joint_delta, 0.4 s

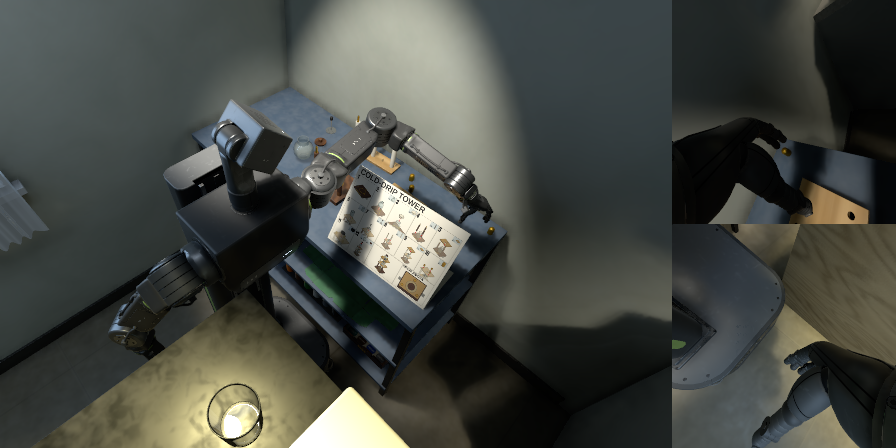R joints -33 28 -31 57 29 -15 17, -49 -298 439, -62 8 -78, 78 0 -62, 81, tips 13 -10 103, 18 89 104, 3 90 105, -11 90 102, -24 88 86. L joints 74 104 -85 100 59 -56 61, 378 635 953, 0 0 -100, -61 -79 0, 73, tips 12 4 105, 20 -82 105, 5 -82 106, -8 -34 55, -18 -33 50. Torso joints 712. Base. Camera 618 -308 1952, -42 47 -78, 70 71 4

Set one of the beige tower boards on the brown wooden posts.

R501500499498501501500500t500500500r500500500 L498546400520418483724500t500500500i500500500m500500500l500500500 B500500500
